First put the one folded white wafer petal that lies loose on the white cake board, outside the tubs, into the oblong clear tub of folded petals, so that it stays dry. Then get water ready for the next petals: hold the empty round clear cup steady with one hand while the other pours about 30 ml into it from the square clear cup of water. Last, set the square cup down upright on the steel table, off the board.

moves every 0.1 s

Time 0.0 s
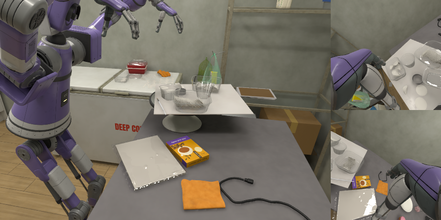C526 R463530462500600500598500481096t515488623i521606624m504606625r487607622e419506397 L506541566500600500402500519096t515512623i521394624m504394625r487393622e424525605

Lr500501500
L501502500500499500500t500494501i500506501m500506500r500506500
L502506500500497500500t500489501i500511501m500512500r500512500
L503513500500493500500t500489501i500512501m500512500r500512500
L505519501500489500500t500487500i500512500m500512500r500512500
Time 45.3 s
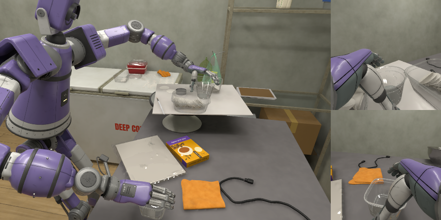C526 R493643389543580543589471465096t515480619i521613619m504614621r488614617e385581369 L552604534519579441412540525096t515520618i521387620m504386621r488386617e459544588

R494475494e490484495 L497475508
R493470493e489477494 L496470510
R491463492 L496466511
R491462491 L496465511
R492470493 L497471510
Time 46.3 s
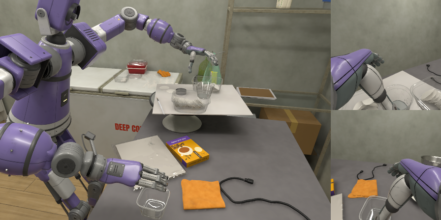C526 R488620383543580542589470465096t515480619i521613619m504614621r488614617e377563365 L549582541519579441412540525096t515520618i521387620m504386621r488386617e452528589

hold
hold
hold
hold
hold
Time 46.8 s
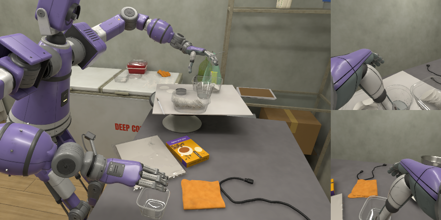C526 R488620383543580542589470465096t515480619i521613619m504614621r488614617e377563365 L549582541519579441412540525096t515520618i521387620m504386621r488386617e452528589

hold
hold
hold
hold
hold
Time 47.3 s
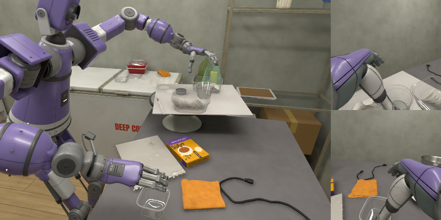C526 R488620383543580542589470465096t515480619i521613619m504614621r488614617e377563365 L549582541519579441412540525096t515520618i521387620m504386621r488386617e452529589

hold
hold
hold
hold
hold
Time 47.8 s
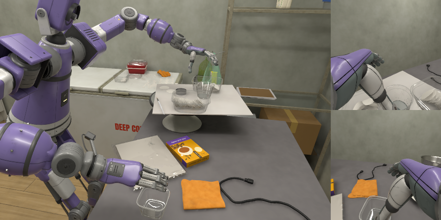C526 R488620383543580542589470465096t515480619i521613619m504614621r488614617e377563365 L549582541519579441412540525096t515520618i521387620m504386621r488386617e452529589

done
